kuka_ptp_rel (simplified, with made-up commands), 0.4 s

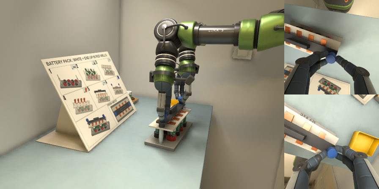R joints -15 37 50 28 -95 74, 647 -47 115, 10 -16 -98, 51 -84 19, 18, tips 0 -19 145, 12 16 146, -12 15 146. L joints -8 36 51 -29 -94 -76, 669 170 115, 2 -18 -98, -11 98 -19, 17, tips 0 18 146, 12 -17 146, -12 -16 146. Torso joints 840. Base. Camera 518 833 348, 30 -92 -25, -95 -32 4

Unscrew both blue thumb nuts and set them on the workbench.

R: PTP_REL {A1 -1.91, A2 4.47, A3 -8.25, A4 -20.64, A5 -10.29, A6 -50.33}
R: GRIP(2.5)
R: SET_index({index_x 0.0, index_y -1.1, index_z 0.3})
R: SET_middle({middle_x 0.0, middle_y -1.3, middle_z -0.3})
L: PTP_REL {A1 1.95, A2 4.65, A3 -8.50, A4 20.19, A5 -11.25, A6 50.02}
L: GRIP(2.3)
L: SET_thumb({thumb_x 0.0, thumb_y 1.1, thumb_z 0.6})
L: SET_index({index_x 0.0, index_y 0.9, index_z 0.3})
